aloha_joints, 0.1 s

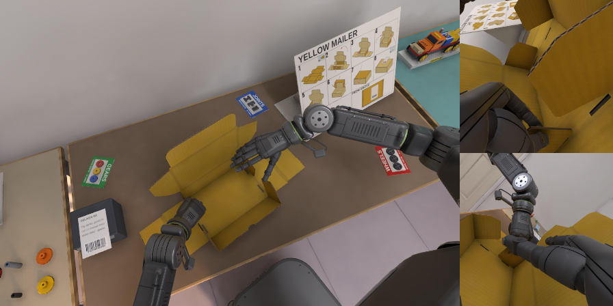R joints 27 51 -43 105 101 -47 -61, 461 -116 141, 16 38 -91, 16 90 40, 49, tips 68 53 83, 21 113 90, 3 117 96, -13 107 94, -27 91 84. L joints 19 38 -46 105 47 -40 -47, 485 96 46, 48 0 -88, -17 98 -9, 0, tips 12 -34 103, 14 -43 104, 5 -38 53, -8 -36 47, -18 -35 43. Torso joints 773. Base. Camera 245 107 793, 39 -25 -89, -58 -81 -3
[0.333, 0.671, -0.799, 1.830, 0.815, -0.706, -0.819, 0.00, 0.012, -0.034, 0.103, 0.014, -0.043, 0.104, 0.005, -0.038, 0.053, -0.008, -0.036, 0.047, -0.018, -0.035, 0.043, 0.474, 0.884, -0.747, 1.839, 1.760, -0.812, -1.071, 0.61, 0.068, 0.053, 0.083, 0.021, 0.113, 0.090, 0.003, 0.117, 0.096, -0.013, 0.107, 0.094, -0.027, 0.091, 0.084, 0.773, 0.000, 0.000, 0.000]

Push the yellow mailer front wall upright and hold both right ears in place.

[0.335, 0.670, -0.801, 1.825, 0.817, -0.706, -0.821, 0.00, 0.022, -0.059, 0.089, 0.020, -0.019, 0.088, 0.005, -0.038, 0.053, -0.008, -0.035, 0.048, -0.018, -0.034, 0.044, 0.474, 0.883, -0.747, 1.838, 1.761, -0.812, -1.072, 0.28, 0.048, 0.087, 0.062, 0.022, 0.121, 0.081, 0.003, 0.126, 0.088, -0.014, 0.118, 0.086, -0.033, 0.102, 0.073, 0.772, 0.000, 0.000, 0.000]
